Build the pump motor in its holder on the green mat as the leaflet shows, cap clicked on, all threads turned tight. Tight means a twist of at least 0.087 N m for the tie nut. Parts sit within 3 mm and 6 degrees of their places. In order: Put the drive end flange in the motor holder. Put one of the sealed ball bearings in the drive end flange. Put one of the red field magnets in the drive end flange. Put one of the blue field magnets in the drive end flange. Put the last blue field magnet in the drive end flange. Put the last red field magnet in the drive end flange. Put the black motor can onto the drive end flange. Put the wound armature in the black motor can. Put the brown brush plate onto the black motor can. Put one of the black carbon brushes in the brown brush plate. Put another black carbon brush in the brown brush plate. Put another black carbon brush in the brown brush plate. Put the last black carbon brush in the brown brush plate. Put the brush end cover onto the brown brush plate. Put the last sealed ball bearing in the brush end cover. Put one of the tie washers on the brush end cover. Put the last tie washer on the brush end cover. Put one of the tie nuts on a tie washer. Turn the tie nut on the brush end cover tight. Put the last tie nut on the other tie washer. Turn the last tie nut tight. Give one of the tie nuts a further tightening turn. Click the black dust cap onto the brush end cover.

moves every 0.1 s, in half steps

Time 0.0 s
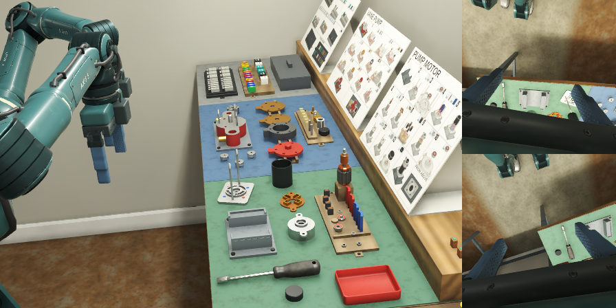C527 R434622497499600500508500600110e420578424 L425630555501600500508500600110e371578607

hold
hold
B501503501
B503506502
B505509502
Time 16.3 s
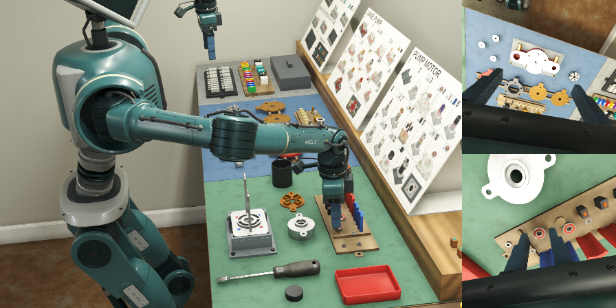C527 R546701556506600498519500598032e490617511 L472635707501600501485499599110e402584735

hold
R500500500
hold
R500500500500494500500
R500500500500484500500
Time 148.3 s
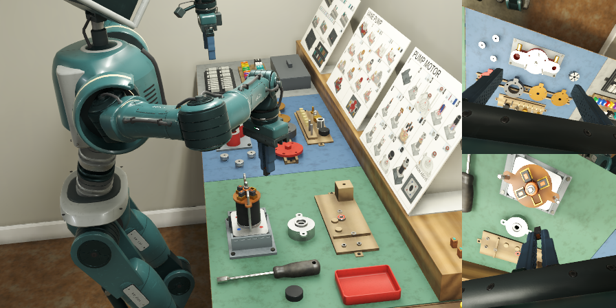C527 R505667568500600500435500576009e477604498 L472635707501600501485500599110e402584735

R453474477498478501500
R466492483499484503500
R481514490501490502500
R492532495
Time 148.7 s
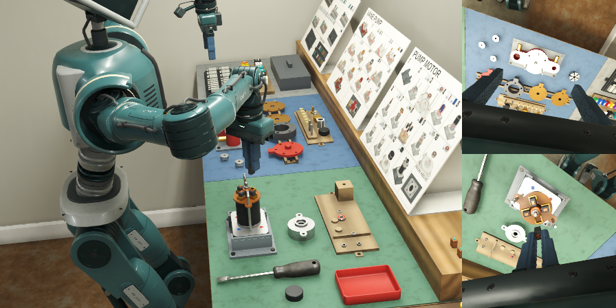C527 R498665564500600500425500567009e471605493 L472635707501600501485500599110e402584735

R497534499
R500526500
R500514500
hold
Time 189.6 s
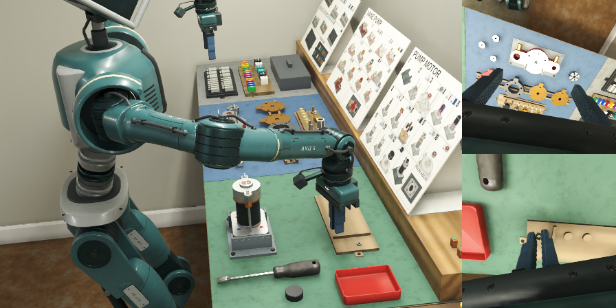C527 R543695541500600500457500590009e483615502 L472635707501600501485499599110e402584735

R460472506498418501500
R460472506497414499500
R460472506500414500500
R460472506500414500500e475486479
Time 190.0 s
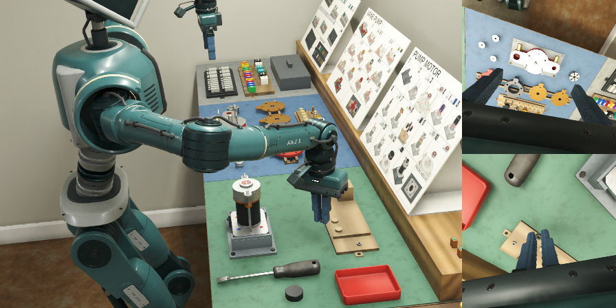C527 R534689542501600499413501549009e477614496 L472635707501600501485500599110e402584736

R460470506500416500500
R458470507500416500500
R458472507500414500500
R460472506498414501500
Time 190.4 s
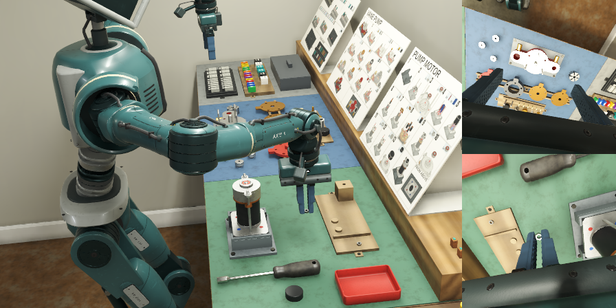C527 R525683543501600500401501489009e472612492 L472635707501600501485500599110e402584736

R460472506498416501500
R460472506500416500500e478492487
R460472506501414502500
R458472507501414502500
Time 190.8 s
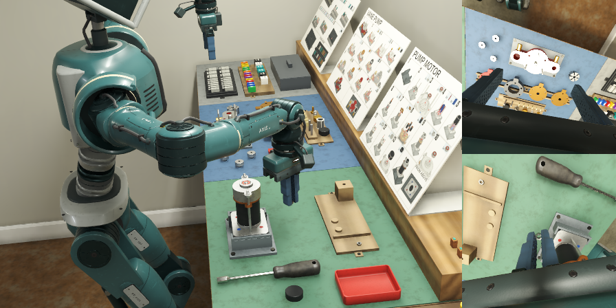C527 R517677545501600501425501434009e467611489 L472635707501600501485500599110e402584735

R458472509500414500500
R460472506500416500500
R460470506498414501500
R460470506498414501500e485494493
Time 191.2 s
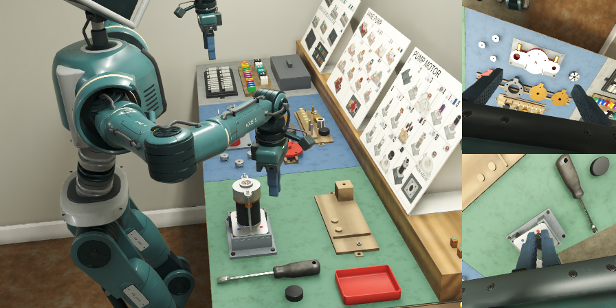C527 R508670546500600501478501402009e462612486 L472635707501600501485499599110e402584735

R458472507500414500500e483492493
R458474507500416500500
R460480506498418501500
R463486505498422501500
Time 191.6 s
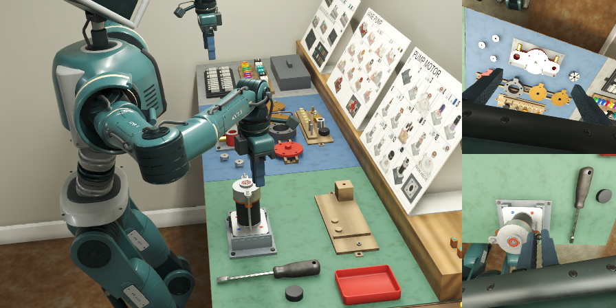C527 R500665547500600500538500408009e459611484 L472635707501600501485499599110e402584735

R470498505501434502500
R475508503501448502500
R484518502500466500500
R490520502500482500500
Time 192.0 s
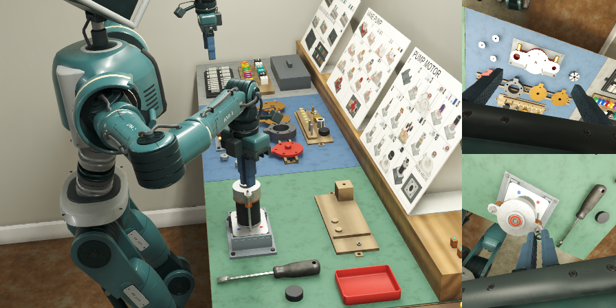C527 R494666548499600500570501429009e457613483 L472635707501600501485499599110e402584735

R496514501500492500500
hold
hold
hold
R500502500
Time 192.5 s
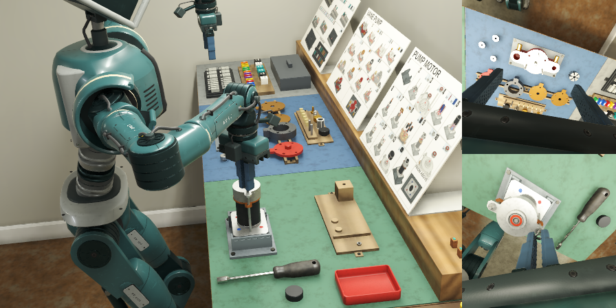C527 R494668548499600500573501432009e457613483 L472635707501600501485499599110e402584735

R502504499
R502508499
R500512500
R500512500
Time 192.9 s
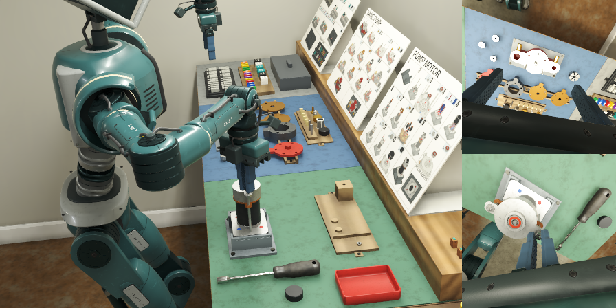C527 R494670548499600500573501432009e457613483 L472635707501600501485499599110e402584735

R500508500
R500504500
hold
hold
R500504500498548501500
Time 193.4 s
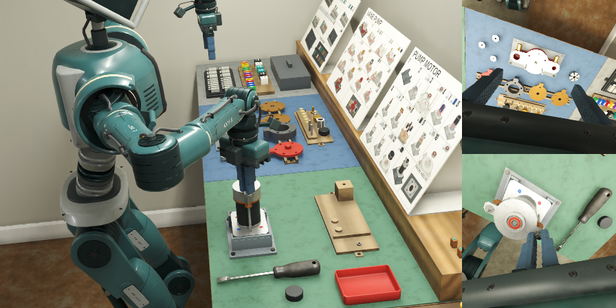C527 R494670548499600500571501430009e457614483 L472635707501600501485499599110e402584735

R500504500498596501500e503494501
R500504500500618500500
R500504500500620500500
R500504500500622500500
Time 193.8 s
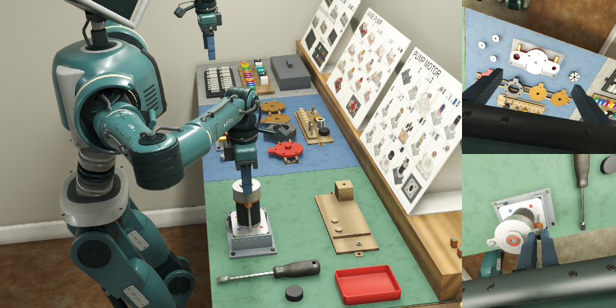C527 R494670548499600500496500400009e457613483 L472635707501600501485500599110e402584735

R500504500500622500500
R500504500500622500500e501496502
R500504500500622500500
R500504500500622500500
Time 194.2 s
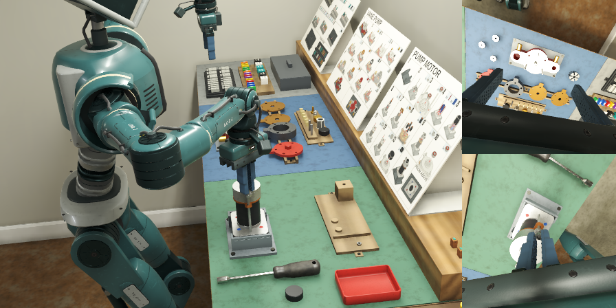C527 R494670548499600500421499439009e457613483 L472635707501600501485499599110e402584736

R500504500500622500500
R499504498500620500500e501498504
R499504498500620500500
R499504498500622500500
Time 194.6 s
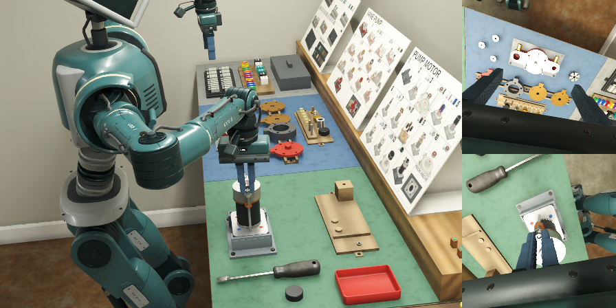C527 R494670549500600500402500520009e457613483 L472635707501600501485500599110e402584736

R499504498501622502500
R499504498499622503500e503496501
R499504498498622501500
R499504498500622500500
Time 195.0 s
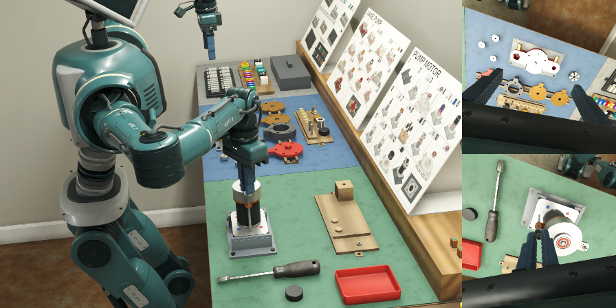C527 R494670548499600499452500588009e457613483 L472635707501600501485500599110e402584736

R499504498500620500500
R499504498500620500500e497496499
R498504501498622501500
R498504501500622500500
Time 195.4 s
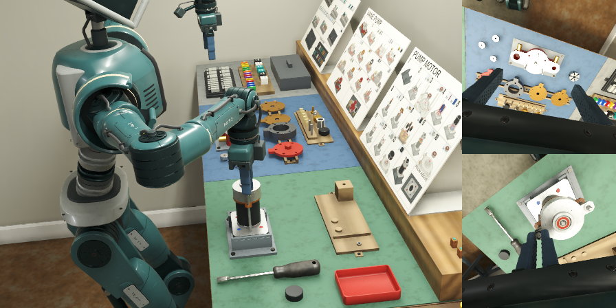C527 R494670548499600499536501593009e457612483 L472635707501600501485500599110e402584736

R498504501501620502500
R498504501500622500500
R498504501500622500500e501498502
R500504500500620500500
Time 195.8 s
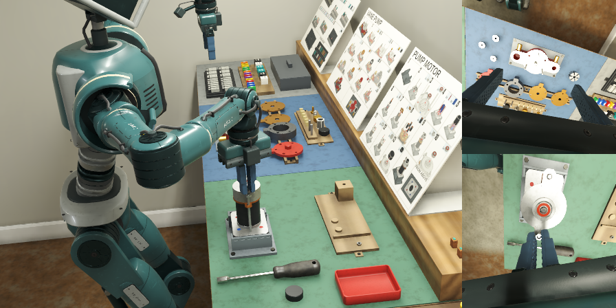C527 R494670548499600499594501534009e457612483 L472635707501600501485499599110e402584736

R500504500500612500507
R500504500500574500500
hold
hold
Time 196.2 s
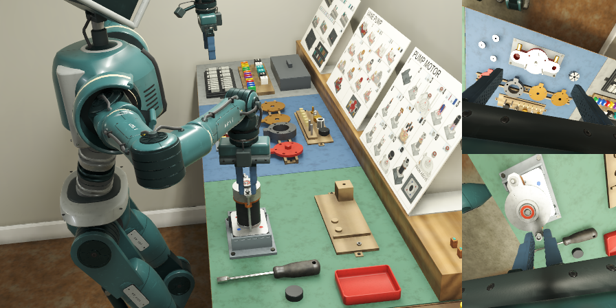C527 R494671548499600499600501491016e457613483 L472635707501600501485499599110e402584735

R498498501500492500500
R500498500500452500500
R500500500500408500500e501496502
R500500500501384502500
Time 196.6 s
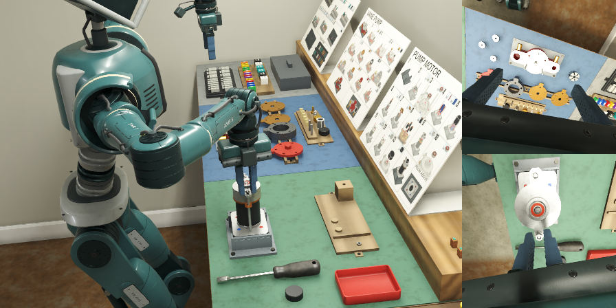C527 R494671548499600499594501534016e457613483 L472635707501600501485499599110e402584735

R500500500501380502500
R500500500500380500500
R500500500502380499500e498500501
R500500500500378500500
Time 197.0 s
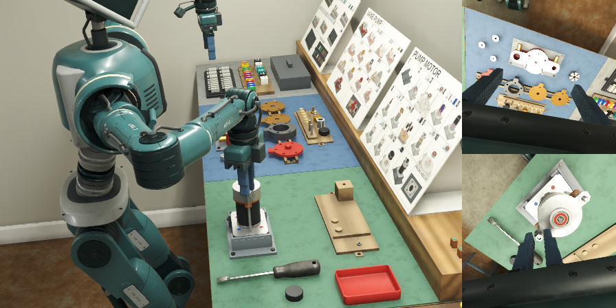C527 R494671548499600500535501594016e457613483 L472635707501600501485499599110e402584736

R500500500500378500500
R500502500501378502500
R500500500501380502500e500496500
R500500500500380500500
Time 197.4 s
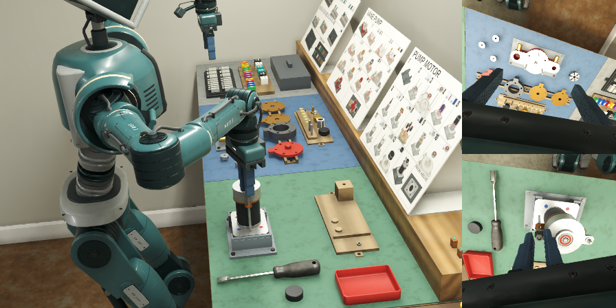C527 R494671548499600500450500587016e457613483 L472635707501600501485499599110e402584735

R500500500500380500500
R500500500500378500500
R500500500500378500500
R500500500500378500500e500498500
